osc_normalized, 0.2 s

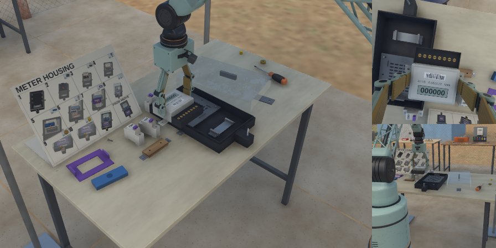R 889 127 140, -1 1 -100, -2 100 1, 124. Camera 82 963 966, 52 -58 -62, -74 -67 0

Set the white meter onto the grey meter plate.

[0.143, -0.304, -0.002, 0.005, 0.006, -0.009, -0.30]
